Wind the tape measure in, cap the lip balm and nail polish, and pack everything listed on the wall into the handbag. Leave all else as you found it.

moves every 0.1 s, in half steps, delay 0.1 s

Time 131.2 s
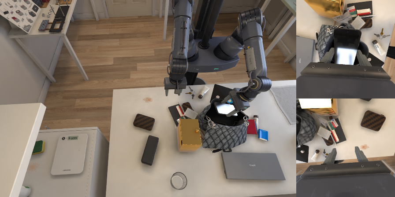C558 R533699384500600499400500495060e539599452 L607707364471596497490500599073e619619438

R502498501
hold
L501508503
L501530503
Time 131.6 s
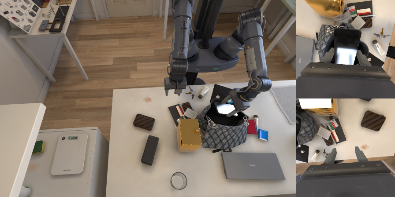C558 R533699384500600499400500495060e540599452 L607707364471596497490500599073e619619438

L503552502
L508566502501500498500
L517570503
L528566503501500494500e504526474
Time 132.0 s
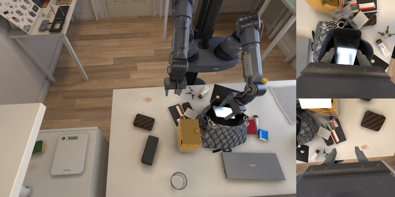C558 R533699384500600499400500495060e540599452 L608721365472596497490500599073e618624434

L534562502501500487500
L532564501501500475500
L525562496503500464500
L513556494505500461500
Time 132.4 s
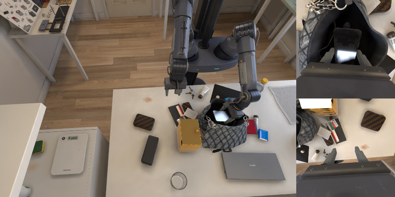C558 R533699384500600499400500495060e540599452 L614734364488599499490500599073e613633430

L505552491504500463500
L502548492503500464500
L501544494502500473500
L501538498
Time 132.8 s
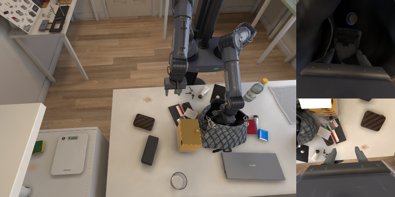C558 R533699384500600499400500495060e540599452 L614745362513599501490500599073e602649430

L504528500499500497507
L502514501500500500500
hold
hold
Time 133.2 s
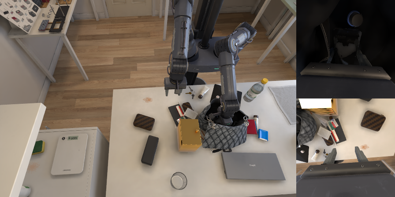C558 R533699384500600499400500495060e540599452 L615749362514599501490500599073e601652429

hold
hold
hold
hold
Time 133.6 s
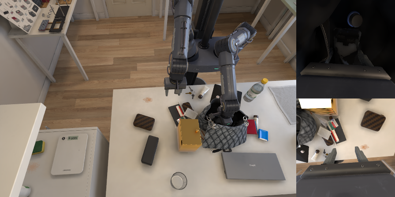C558 R533699384500600499400500495060e540599452 L615749362514599501490500599079e601651429

hold
R519516500500486500515 L501472503
R540536496500470500500 L501440503
R561558492502452501500 L502406501
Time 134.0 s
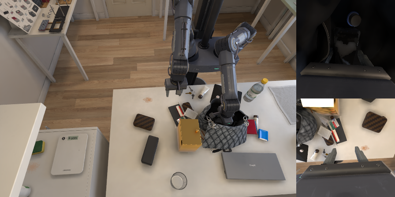C558 R537702384500600500401500485060e541600449 L614743362514599501490500599080e601648431

R574572488500442500500 L504386500
R583582486500434500500 L509372501
R584582487500432500500 L522376499502504501530
R582578488500434500500e537540438 L556406492501510505500
